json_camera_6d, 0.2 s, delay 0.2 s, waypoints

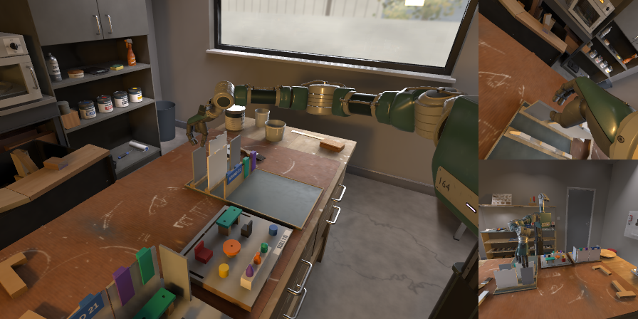R -153 -64 1075, -3 87 49, -87 -26 41, 19, tips 15 30 125, 24 64 125, 7 64 125, -10 40 66, -21 39 59. Base. Camera 656, 2 -87 -49
{"arm": {"position": [-0.153, -0.064, 1.075], "rotation": [-0.490, 0.419, -0.764, -0.871, -0.262, 0.415], "gripper": 0.019, "thumb": [0.015, 0.030, 0.125], "index": [0.024, 0.064, 0.125], "middle": [0.007, 0.064, 0.125], "ring": [-0.010, 0.040, 0.066], "little": [-0.021, 0.039, 0.059]}, "base": [0.000, 0.000, 0.000]}

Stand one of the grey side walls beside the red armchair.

{"arm": {"position": [-0.153, -0.045, 1.086], "rotation": [-0.494, 0.417, -0.763, -0.869, -0.261, 0.420], "gripper": 0.019, "thumb": [0.015, 0.029, 0.125], "index": [0.024, 0.064, 0.126], "middle": [0.007, 0.064, 0.126], "ring": [-0.010, 0.040, 0.065], "little": [-0.022, 0.040, 0.059]}, "base": [-0.001, 0.000, 0.000]}
